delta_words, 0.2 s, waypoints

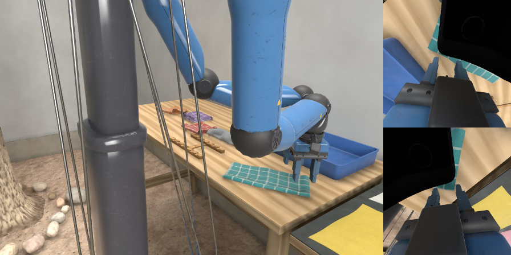R 351 418 764, 1 100 1, 100 -1 -7, 41. L 359 417 884, 1 100 -1, -100 1 7, 41. Base. Camera 478, 0 32 95, 100 -1 0

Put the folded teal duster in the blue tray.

R down 6 near 2 cw 6 tipleft 1 L right 11 down 6 near 11 cw 6 tipleft 1 B500500500
